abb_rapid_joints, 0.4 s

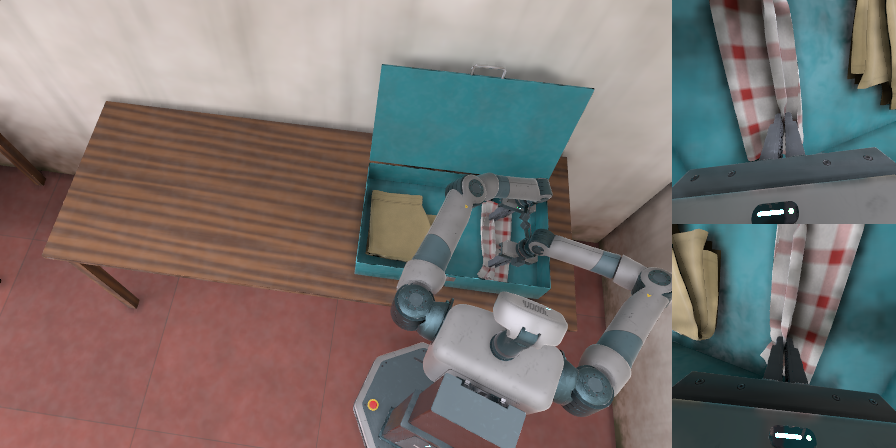R joints 81 22 -107 105 85 -54 63, 502 32 828, -11 34 -94, 30 -89 -35, 5. L joints 86 4 -116 58 95 -85 -107, 688 96 826, -11 33 -94, -31 89 35, 6. Torso joints 733. Base. Camera -368 256 2601, 38 19 -91, 46 -89 1
T_ROB_R: MoveAbsJ [81.3,22.0,-106.7,105.0,85.5,-54.2,63.5], vmax, fine, tool0;
T_ROB_R: g_MoveTo 4.7;
T_ROB_L: MoveAbsJ [86.0,3.6,-116.2,57.5,94.7,-84.8,-106.8], vmax, fine, tool0;
T_ROB_L: g_MoveTo 5.5;
Set_torso [733.1];
Set_base [0.0,0.0,0.0];

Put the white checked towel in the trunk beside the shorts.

T_ROB_R: MoveAbsJ [85.0,14.6,-110.7,103.7,82.4,-61.8,72.0], vmax, fine, tool0;
T_ROB_R: g_MoveTo 0.0;
T_ROB_L: MoveAbsJ [86.6,11.5,-113.6,67.2,93.9,-75.1,-105.0], vmax, fine, tool0;
T_ROB_L: g_MoveTo 0.0;
Set_torso [732.0];
Set_base [0.1,0.0,0.0];
